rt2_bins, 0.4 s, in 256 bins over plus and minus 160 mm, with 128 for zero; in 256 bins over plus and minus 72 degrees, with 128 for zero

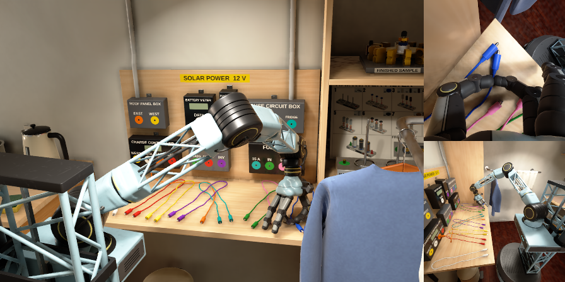R 564 -506 9, -29 -10 -95, -71 70 14, 0, tips 0 -13 157, 30 104 172, 0 6 161, -30 105 172. Base. Camera -755 -720 836, 87 34 -35, 35 -94 -5

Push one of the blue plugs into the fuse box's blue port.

0 132 141 158 128 128 127 255 128 122 133 128 121 131 128 136 138 128 124 130 128 128 128
